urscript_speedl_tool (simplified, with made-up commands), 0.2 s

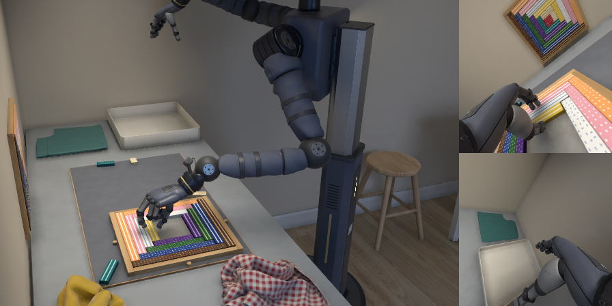R -243 374 1953, 0 100 0, -88 0 47, 96, tips 15 -12 123, 21 106 124, 4 106 125, -13 107 122, -28 104 102. L -209 756 1218, -31 94 -13, 87 33 35, 32, tips 15 -23 125, 24 -70 126, 6 -70 126, -10 -40 66, -21 -39 59. Base. Camera 804, 1 40 91, 100 -1 0

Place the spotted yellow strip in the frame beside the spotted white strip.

right: speedl(in_tool([0.000, 0.000, 0.000, 0.00, 0.00, 0.00]), a=5)
right: rq_move(0)
right: set_thumb([0.000, 0.000, 0.000])
right: set_index([0.000, 0.000, 0.000])
right: set_middle([0.000, 0.000, 0.000])
right: set_ring([0.000, 0.000, 0.000])
right: set_little([0.000, 0.000, 0.000])
left: speedl(in_tool([0.063, 0.019, -0.050, -0.15, 0.00, 0.00]), a=5)
left: rq_move(184)
left: set_thumb([0.000, -0.010, -0.002])
left: set_index([0.000, 0.009, -0.002])
left: set_middle([0.000, 0.005, -0.003])
left: set_ring([0.000, 0.000, 0.000])
left: set_little([0.000, 0.000, 0.000])
set_base([0.000, 0.000, 0.00])
